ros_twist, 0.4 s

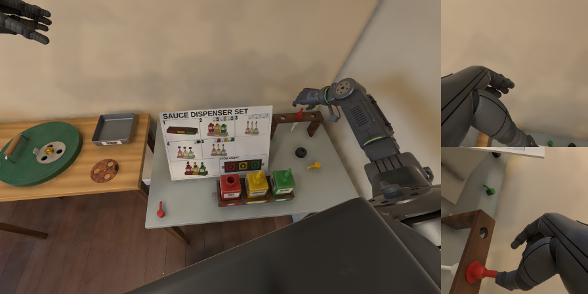R 543 -531 215, 37 -30 -88, 65 76 1, 24, tips 13 13 105, 13 64 106, 5 36 62, -9 34 55, -18 33 50. L 561 142 611, 8 -81 -59, -99 -11 2, 81, tips 13 10 103, 18 -89 104, 3 -89 105, -11 -90 102, -24 -88 86. Base. Head -20 56. Camera 121 -26 767, 52 -19 -83, -34 -94 0

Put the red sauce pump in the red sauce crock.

right_twist: {linear: {x: 0.015, y: -0.031, z: -0.024}, angular: {x: 0.00, y: 0.01, z: -0.08}}
right_gripper: {position: 0.024}
right_thumb: {thumb_x: 0.000, thumb_y: 0.000, thumb_z: 0.000}
right_index: {index_x: 0.000, index_y: 0.000, index_z: 0.000}
right_middle: {middle_x: 0.000, middle_y: 0.000, middle_z: 0.000}
right_ring: {ring_x: 0.000, ring_y: 0.000, ring_z: 0.000}
right_little: {little_x: 0.000, little_y: 0.000, little_z: 0.000}
left_twist: {linear: {x: 0.000, y: 0.000, z: 0.000}, angular: {x: 0.00, y: 0.00, z: 0.00}}
left_gripper: {position: 0.081}
left_thumb: {thumb_x: 0.000, thumb_y: 0.000, thumb_z: 0.000}
left_index: {index_x: 0.000, index_y: 0.000, index_z: 0.000}
left_middle: {middle_x: 0.000, middle_y: 0.000, middle_z: 0.000}
left_ring: {ring_x: 0.000, ring_y: 0.000, ring_z: 0.000}
left_little: {little_x: 0.000, little_y: 0.000, little_z: 0.000}
cmd_vel: {linear: {x: 0.000, y: 0.000}, angular: {z: 0.000}}
head: {pan: 0.00, tilt: 0.00}
